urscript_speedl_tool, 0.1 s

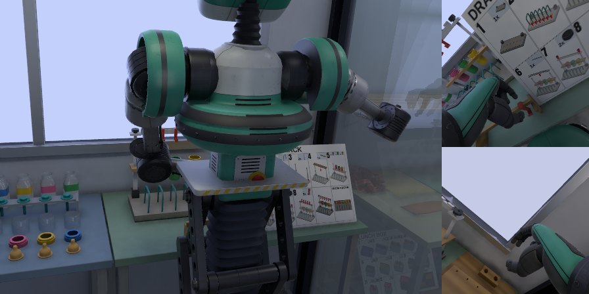R 215 368 1611, -20 91 35, -44 -41 80, 38, tips 15 20 124, 24 73 126, 7 73 125, -9 40 66, -21 39 60. L 129 643 1313, -1 100 0, 31 0 -95, 19, tips 15 -23 125, 15 -70 126, 6 -44 75, -10 -40 66, -21 -39 59. Base. Camera 724, 2 31 95, 100 -6 0

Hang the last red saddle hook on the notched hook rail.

speedl(in_tool([0.000, 0.000, 0.000, 0.00, 0.00, 0.00]), a=5) # right
rq_move(154) # right
set_thumb([0.000, 0.000, 0.000]) # right
set_index([0.000, 0.000, 0.000]) # right
set_middle([0.000, 0.000, 0.000]) # right
set_ring([0.000, 0.000, 0.000]) # right
set_little([0.000, 0.000, 0.000]) # right
speedl(in_tool([-0.007, -0.004, 0.052, 0.00, -0.02, 0.03]), a=5) # left
rq_move(208) # left
set_thumb([0.000, 0.000, 0.000]) # left
set_index([0.000, 0.000, 0.000]) # left
set_middle([0.000, 0.000, 0.000]) # left
set_ring([0.000, 0.000, 0.000]) # left
set_little([0.000, 0.000, 0.000]) # left
set_base([0.000, 0.000, 0.00])
